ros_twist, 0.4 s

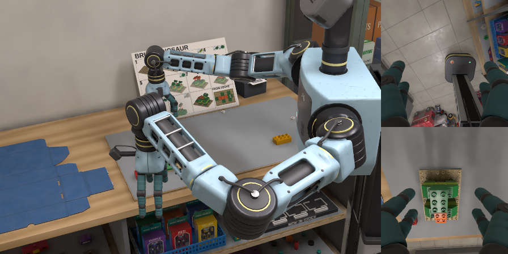R 558 -433 156, -1 -1 -100, -94 -35 2, 87, tips 19 -51 131, 19 52 131, -19 53 132, -19 -52 131. L 490 229 297, 0 0 -100, 0 -100 0, 112, tips 19 66 131, 19 -66 131, -19 -66 131, -19 66 131. Base. Camera 322 1175 1012, 7 -87 -49, -100 -6 -4

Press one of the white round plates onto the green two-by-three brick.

right_twist: {linear: {x: -0.127, y: -0.142, z: 0.032}, angular: {x: 0.01, y: 0.01, z: -0.04}}
right_gripper: {position: 0.046}
right_thumb: {thumb_x: 0.000, thumb_y: 0.045, thumb_z: -0.047}
right_index: {index_x: 0.000, index_y: -0.041, index_z: -0.042}
right_middle: {middle_x: 0.000, middle_y: -0.037, middle_z: -0.036}
right_ring: {ring_x: 0.000, ring_y: 0.042, ring_z: -0.044}
left_twist: {linear: {x: 0.000, y: 0.000, z: 0.000}, angular: {x: 0.00, y: 0.00, z: 0.00}}
left_gripper: {position: 0.112}
left_thumb: {thumb_x: 0.000, thumb_y: 0.000, thumb_z: 0.000}
left_index: {index_x: 0.000, index_y: 0.000, index_z: 0.000}
left_middle: {middle_x: 0.000, middle_y: 0.000, middle_z: 0.000}
left_ring: {ring_x: 0.000, ring_y: 0.000, ring_z: 0.000}
cmd_vel: {linear: {x: 0.000, y: 0.000}, angular: {z: 0.000}}
